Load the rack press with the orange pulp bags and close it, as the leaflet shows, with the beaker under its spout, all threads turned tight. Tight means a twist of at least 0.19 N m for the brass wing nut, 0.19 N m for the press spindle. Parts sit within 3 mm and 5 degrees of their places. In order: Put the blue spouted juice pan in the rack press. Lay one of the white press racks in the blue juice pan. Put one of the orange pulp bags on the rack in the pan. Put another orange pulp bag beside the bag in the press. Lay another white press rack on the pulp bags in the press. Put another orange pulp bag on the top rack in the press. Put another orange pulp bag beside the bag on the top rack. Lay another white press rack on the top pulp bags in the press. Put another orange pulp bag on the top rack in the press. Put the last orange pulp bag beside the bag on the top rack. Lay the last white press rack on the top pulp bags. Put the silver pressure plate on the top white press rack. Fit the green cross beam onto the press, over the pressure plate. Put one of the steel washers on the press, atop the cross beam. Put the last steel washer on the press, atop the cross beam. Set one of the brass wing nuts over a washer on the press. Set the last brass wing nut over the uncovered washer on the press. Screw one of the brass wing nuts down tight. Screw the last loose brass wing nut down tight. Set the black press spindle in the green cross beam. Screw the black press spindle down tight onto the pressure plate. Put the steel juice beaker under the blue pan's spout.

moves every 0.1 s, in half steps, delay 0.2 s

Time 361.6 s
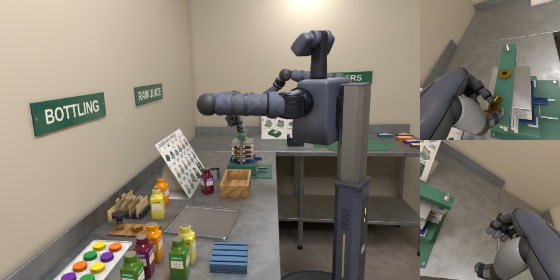C512 R580564751500600500410500543052t515513624i521580625m504580625r487581622l473583609e681528737 L532584691522597508534500406006t516468624i516439626m507455563r490457556l478458551e492535593

L506502502491500524500
L506502502494500521500
L504502501496500513500
L500500500
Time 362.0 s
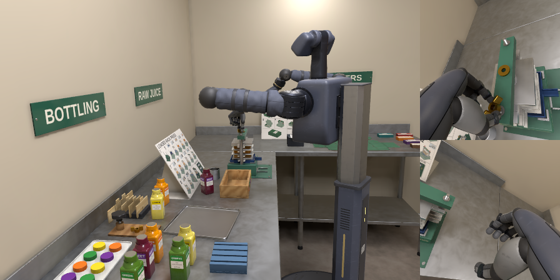C512 R580564751500600500410500543052t515513624i521580625m504580625r487581622l473583609e681528737 L533584691506600502534500406006t516468624i516439626m507455563r490457556l478458551e493531599

hold
hold
L500506500
L500512500
